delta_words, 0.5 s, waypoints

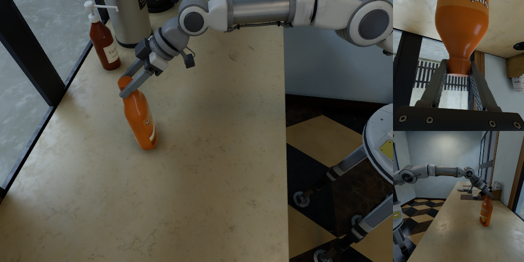R -193 481 468, -73 67 -14, 19 -1 -98, 38. Camera 718, -3 82 57, 100 3 0

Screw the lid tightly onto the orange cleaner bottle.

R right 1 open 28
